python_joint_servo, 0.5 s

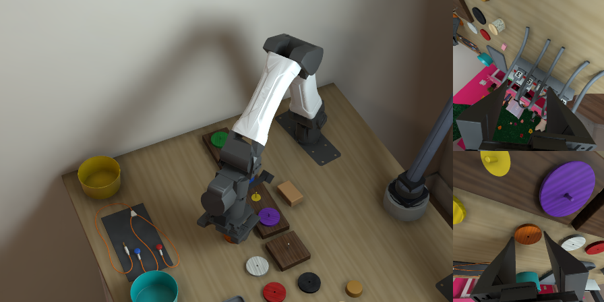R joints 25 18 107 40 90 -1, 384 -148 16, 23 11 -97, -44 90 0, 56. L joints -32 -19 122 56 49 -24, 302 336 143, 58 -41 -71, 14 90 -41, 75. Camera 939 675 1433, -36 -55 -75, -84 55 0
right.servo_j([0.439, 0.317, 1.868, 0.696, 1.566, -0.014])
right.gripper.move(0.056)
left.servo_j([-0.561, -0.339, 2.134, 0.979, 0.857, -0.418])
left.gripper.move(0.075)

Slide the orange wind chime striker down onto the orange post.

right.servo_j([0.437, 0.308, 1.845, 0.740, 1.566, -0.009])
right.gripper.move(0.039)
